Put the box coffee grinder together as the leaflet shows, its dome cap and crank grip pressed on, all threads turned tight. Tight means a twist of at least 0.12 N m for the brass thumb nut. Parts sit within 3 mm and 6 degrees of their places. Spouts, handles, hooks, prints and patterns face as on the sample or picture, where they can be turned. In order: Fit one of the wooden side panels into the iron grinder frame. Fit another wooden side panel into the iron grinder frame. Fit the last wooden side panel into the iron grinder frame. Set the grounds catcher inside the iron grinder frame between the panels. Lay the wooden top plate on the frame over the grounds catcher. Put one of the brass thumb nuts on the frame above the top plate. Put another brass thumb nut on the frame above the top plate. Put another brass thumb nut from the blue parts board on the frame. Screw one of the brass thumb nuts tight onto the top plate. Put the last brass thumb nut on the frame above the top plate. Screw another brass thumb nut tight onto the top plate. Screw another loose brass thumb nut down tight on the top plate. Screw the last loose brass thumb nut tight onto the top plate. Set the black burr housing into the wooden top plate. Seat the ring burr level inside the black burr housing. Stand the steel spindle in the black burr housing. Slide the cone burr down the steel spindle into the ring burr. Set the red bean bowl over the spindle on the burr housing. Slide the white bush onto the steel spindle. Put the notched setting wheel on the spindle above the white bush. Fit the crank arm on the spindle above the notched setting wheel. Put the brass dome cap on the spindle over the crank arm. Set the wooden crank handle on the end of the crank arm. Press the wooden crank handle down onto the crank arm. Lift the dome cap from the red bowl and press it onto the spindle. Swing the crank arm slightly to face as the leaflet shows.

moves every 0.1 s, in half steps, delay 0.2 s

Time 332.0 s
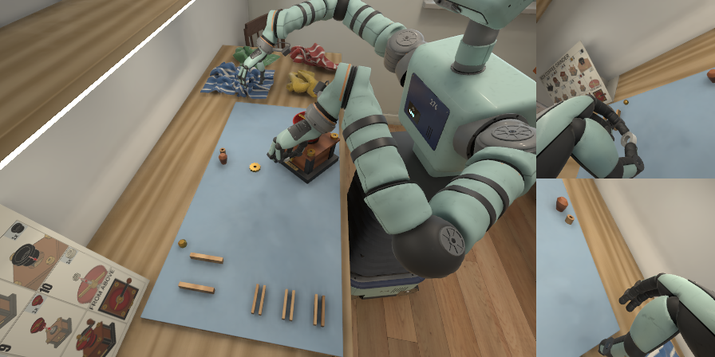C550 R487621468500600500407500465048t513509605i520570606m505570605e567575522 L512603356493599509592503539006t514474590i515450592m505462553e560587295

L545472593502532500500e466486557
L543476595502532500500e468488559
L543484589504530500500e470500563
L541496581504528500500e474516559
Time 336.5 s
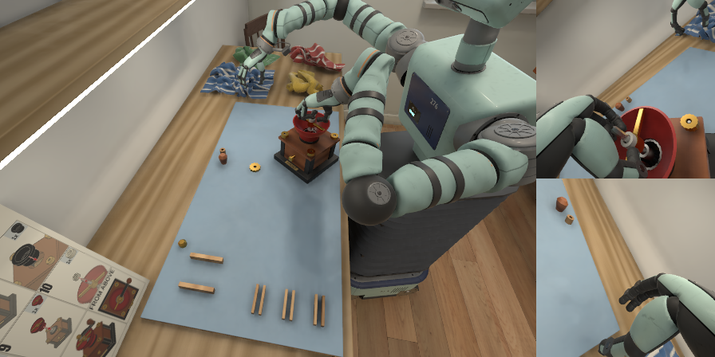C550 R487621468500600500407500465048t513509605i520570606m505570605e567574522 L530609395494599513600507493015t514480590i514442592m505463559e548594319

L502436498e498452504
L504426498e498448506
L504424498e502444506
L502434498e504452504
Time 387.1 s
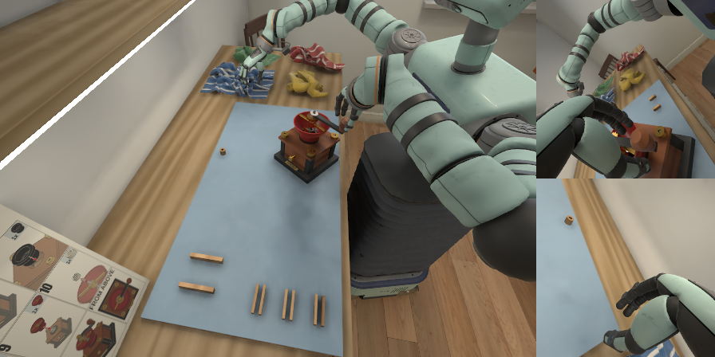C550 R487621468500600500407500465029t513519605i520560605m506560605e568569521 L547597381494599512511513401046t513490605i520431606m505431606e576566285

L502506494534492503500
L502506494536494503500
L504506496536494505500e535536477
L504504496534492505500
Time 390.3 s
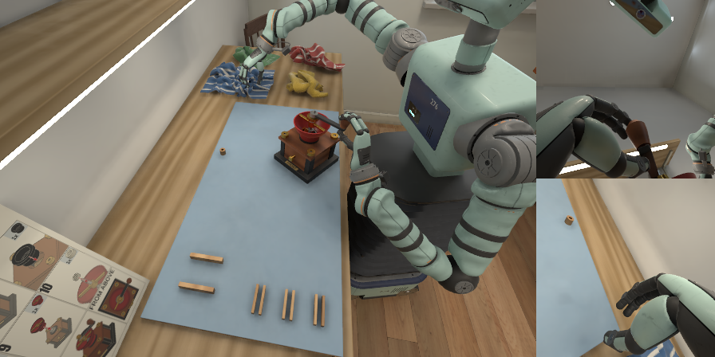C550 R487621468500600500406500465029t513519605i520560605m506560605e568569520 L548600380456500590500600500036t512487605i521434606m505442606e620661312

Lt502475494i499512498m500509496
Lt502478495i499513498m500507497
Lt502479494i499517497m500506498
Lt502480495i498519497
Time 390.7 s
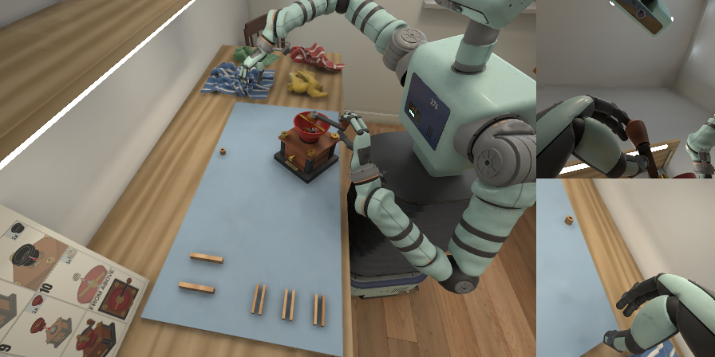C550 R487621468500600500406500465029t513519605i520560605m506560605e568569520 L548600380456500590500600500033t513485604i520434605m505444604e620661312

hold
hold
hold
hold
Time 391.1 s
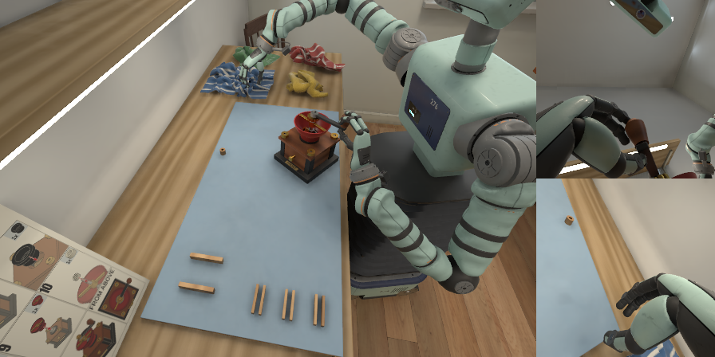C550 R487621468500600500407500465029t513519605i520560605m506560605e568569520 L548600380456500590500600500027t512482604i520433606m505452601e620661312

Lt503481495
hold
hold
hold
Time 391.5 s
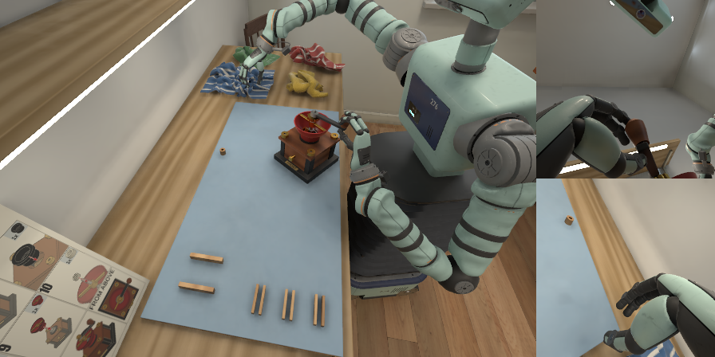C550 R487621468500600500406500465029t513519605i520560605m506560605e568569520 L548600380456500590500600500027t512482604i520433606m505452601e620661312

hold
hold
hold
hold
hold
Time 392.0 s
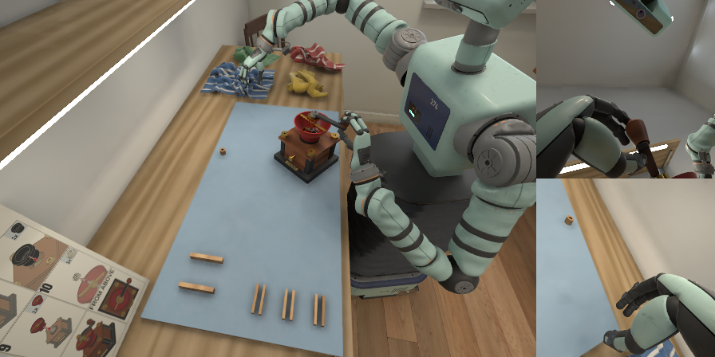C550 R487621468500600500406500465029t513519605i520560605m506560605e568569520 L548600380456500590500600500027t512482604i520433606m505452601e620661312

hold
hold
hold
hold
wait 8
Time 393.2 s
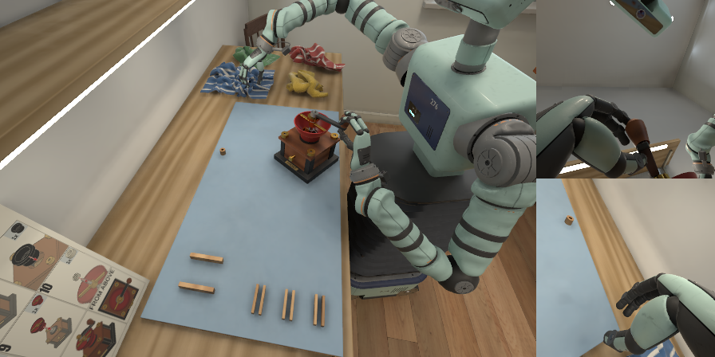C550 R487621468500600500406500465029t513519605i520560605m506560605e568569520 L548600380456500590500600500027t512482604i520433606m505452601e620661312

hold
hold
hold
hold
Lt502481495
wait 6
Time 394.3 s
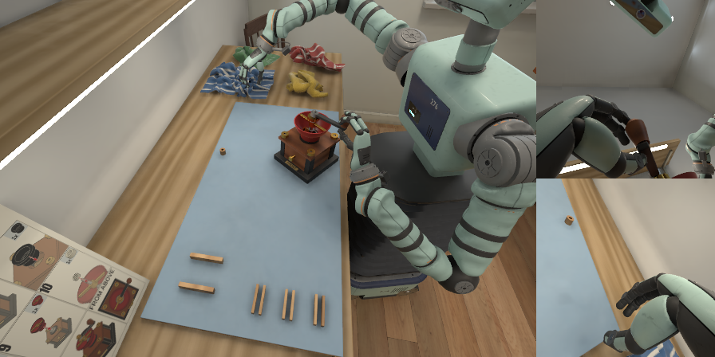C550 R487621468500600500406500465029t513519605i520560605m506560605e568569520 L548600380456500590500600500027t512482604i520433606m505452601e620661312

hold
hold
hold
L502496498
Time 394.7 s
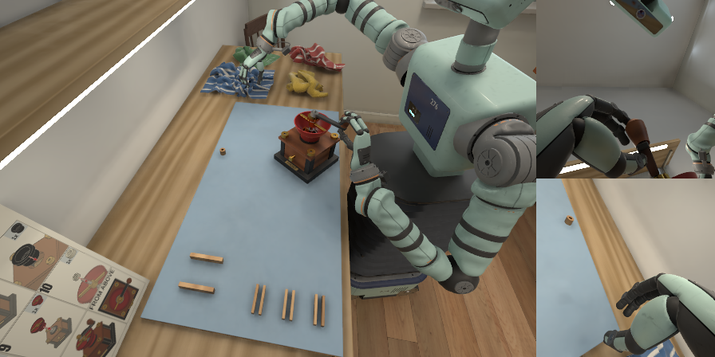C550 R487621468500600500406500465029t513519605i520560605m506560605e568569520 L548600380456500590500600500027t512482604i520433606m505452601e620661312

hold
L502496500
hold
hold
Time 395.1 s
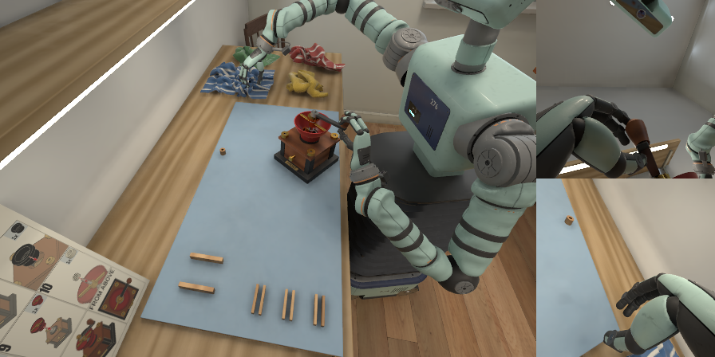C550 R487621468500600500406500465029t513519605i520560605m506560605e568569520 L547600380456500590500600500027t512482604i520433606m505452601e620661312

hold
hold
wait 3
L502496498t503470489i498524494m500505498
Lt504465485i498527492m499507496
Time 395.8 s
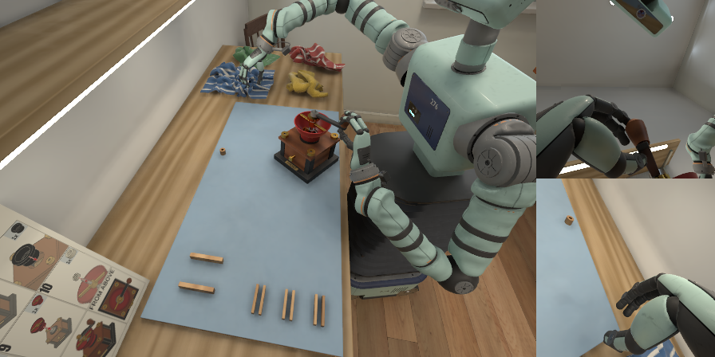C550 R487621468500600500406500465029t513519605i520560605m506560605e568569520 L547600380456500590500600500027t512482604i520433606m505452601e619661312

Lt505464484i497529491m499508496
Lt506466484i497527493m500506498
Lt506472489i496524495m500501502
Lt505479493i497520496m500496504
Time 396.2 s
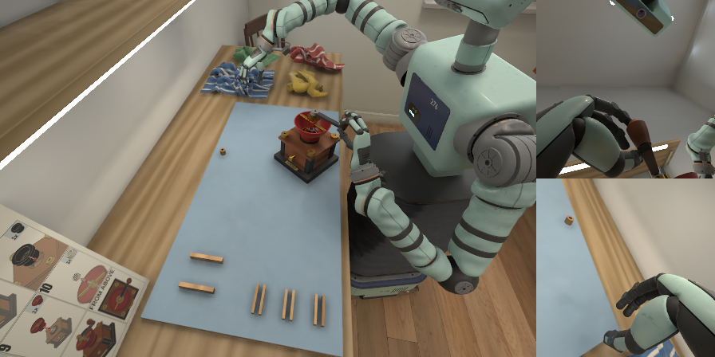C550 R487621468500600500406500465029t513519605i520560605m506560605e568569520 L547600380456500590500600500017t510477603i521435605m504459598e619661312

Lt504488497i497517497m500492505
Lt504496499i498512498m501490504
Lt504497500i499511499m501492503
Lt503497500i499508499
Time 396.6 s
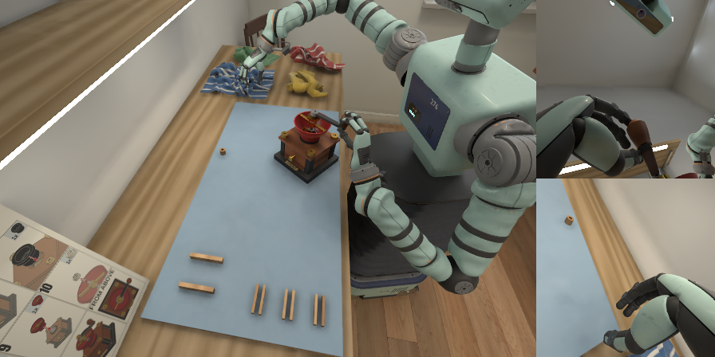C550 R487621468500600500406500465029t513519605i520560605m506560605e568569520 L547600380456500590500600500020t510478604i521436606m505455602e619661312

Lt501496499i499506499m500497501
Li499506499m500500501
Lt500497500m500500501
Lt500502500i500499500m500495501
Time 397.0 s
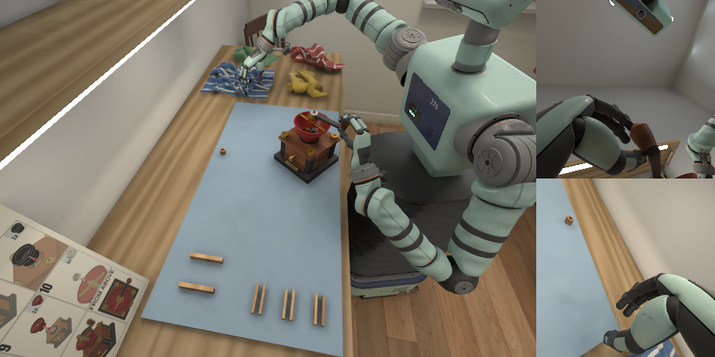C550 R487621468500600500406500465029t513519605i520560605m506560605e568569520 L547600380456500590500600500021t513479604i520441606m505449604e619661312

Lt500510501i500490500m500485501
Lt501516500i500485500m500479500
Li500487500m500482500
hold
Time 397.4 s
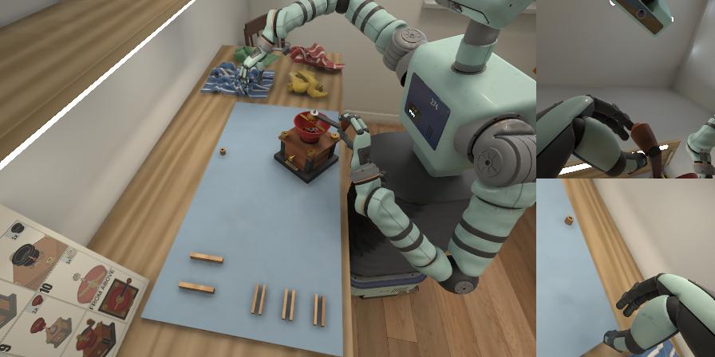C550 R487621468500600500406500465029t513519605i520560605m506560605e568569520 L547600380456500590500600500028t512481605i520439606m505443606e619661312

hold
Lt500502500
L504498500i500499500
L508500504
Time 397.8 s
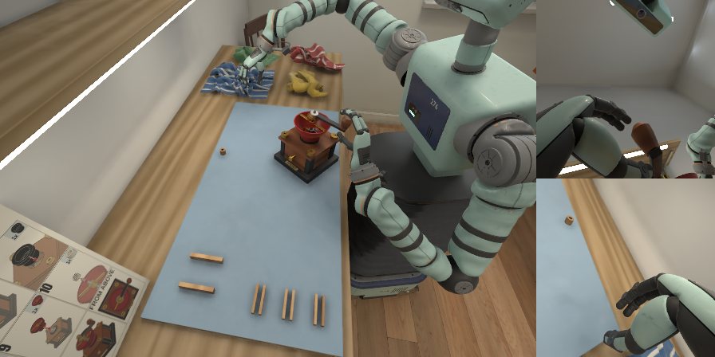C550 R487621468500600500407500465029t513519605i520560605m506560605e568569520 L547600380456500590500600500056t513495604i520427606m505426606e619661312

L512500508
L512500510
L512502508
L508500504
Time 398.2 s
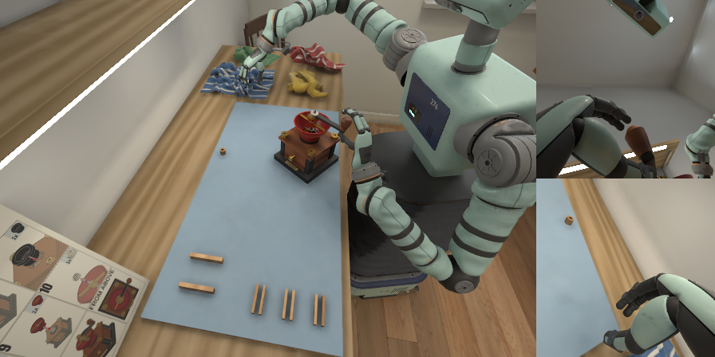C550 R487621468500600500406500465029t513519605i520560605m506560605e568569520 L549600381456500590500600500058t513496605i520426606m505425606e620662312

hold
hold
Lt500497500i500502500m500503500
Lt500492500i500507500m500508500
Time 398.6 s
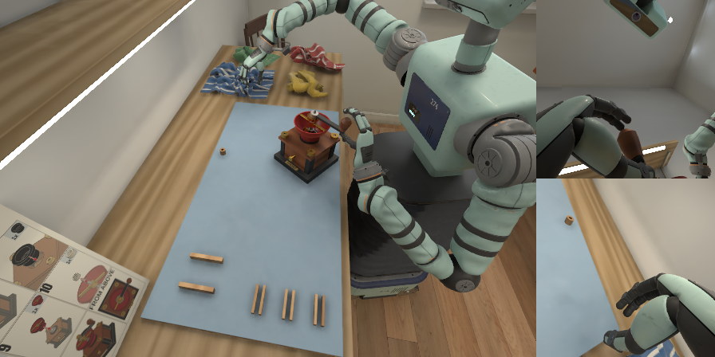C550 R487621468500600500406500465029t513519605i520560605m506560605e568569520 L550600382456500590500600500058t513496605i520426606m505425606e621662313

Lt500488500i500511500m500512500
Lt500489500i500511500m500512500
Lt500489500i500512500m500511500
Lt500502500i500506500m500500499
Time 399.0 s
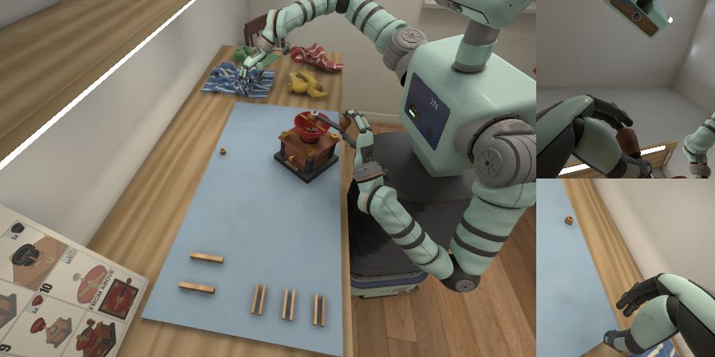C550 R487621468500600500407500465029t513519605i520560605m506560605e568569520 L550601382456500590500600500041t513488605i520434606m505434606e621662313

Lt500499499i500501499m500503498
Lt500494499i499501499m500505498
Lt501488498i499504499m500506499
Lt501486498i499505499m500507499
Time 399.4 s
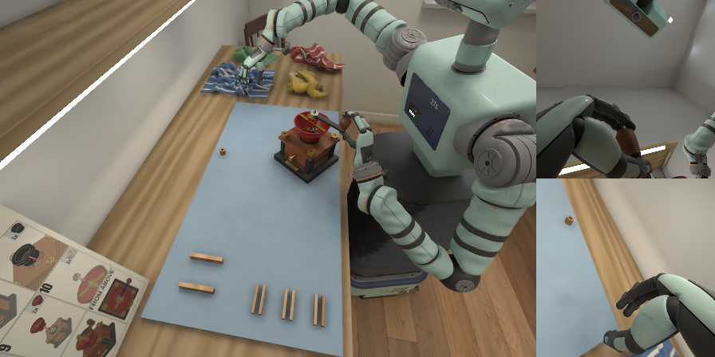C550 R487621468500600500406500465029t513519605i520560605m506560605e568569520 L550601382456500590500600500038t513489605i520440605m505436605e621662313

hold
Lt500486498i499505499m500508498
hold
Lt500487498
Li500505499
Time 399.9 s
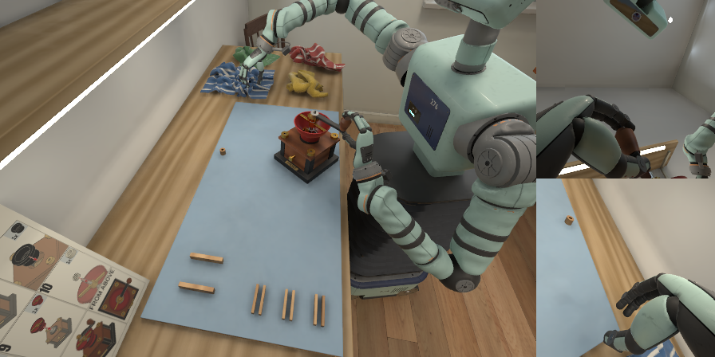C550 R487621468500600500406500465029t513519605i520560605m506560605e568569520 L550600382456500590500600500035t513487604i520441605m506437606e621662313

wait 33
Li499505499
hold
hold
hold
hold
hold
hold
hold
hold
hold
hold
hold
hold
hold
hold
hold
Lm499507499
hold
Lt501487498
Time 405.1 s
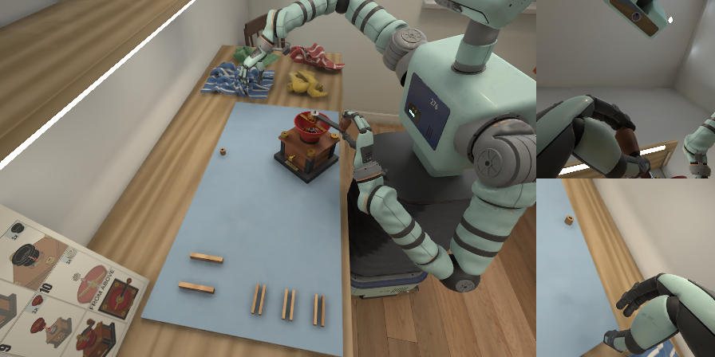C550 R487621468500600500406500465029t513519605i520560605m506560605e568569520 L550601382456500590500600500035t513487604i520442605m506437606e621662313

hold
hold
hold
hold
Lt500487498
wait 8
Lm501507498
hold
hold
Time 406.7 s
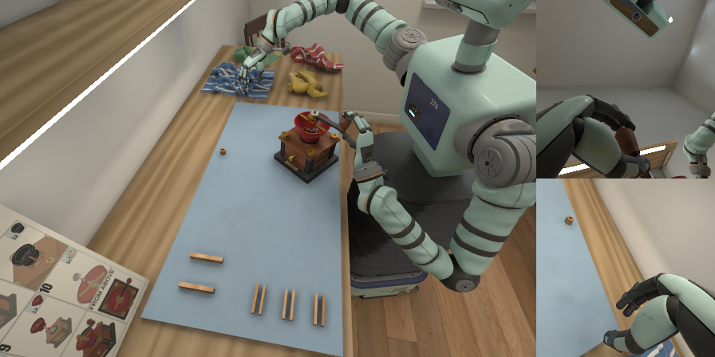C550 R487621468500600500406500465029t513519605i520560605m506560605e568569520 L550600382456500590500600500035t513487604i520442605m505437606e621662313

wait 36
Lm499507498
hold
hold
hold
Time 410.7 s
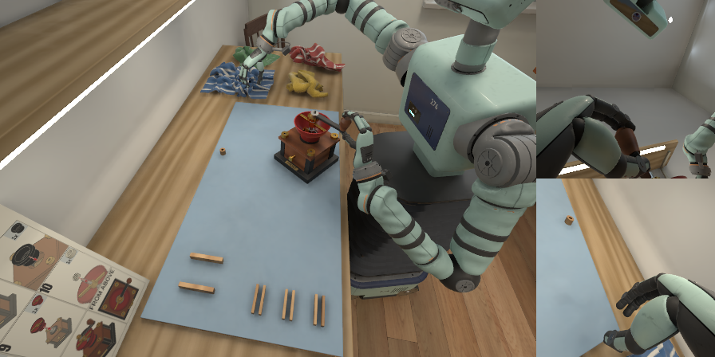C550 R487621468500600500406500465029t513519605i520560605m506560605e568569520 L550601382456500590500600500035t513487604i520442605m505437606e621662313

hold
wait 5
L500498496500504500500
L496496494498508500500
L494492496496506496500
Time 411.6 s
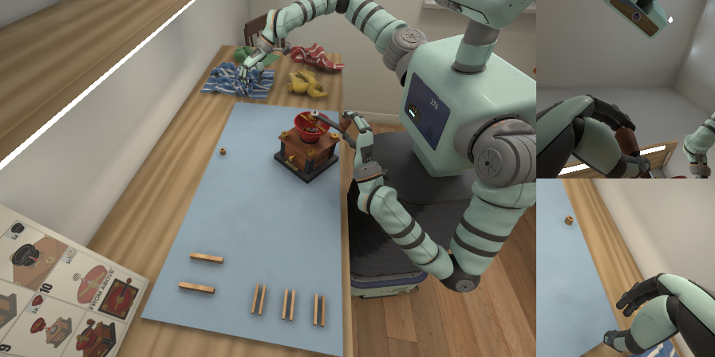C550 R487621468500600500406500465029t513519605i520560605m506560605e568569520 L550601382457500590500600500035t513487604i520442605m505437606e621662313

L496488500492502490500t500487498
L498486502492500490500
L500488500494500494500
L502494500498500496500
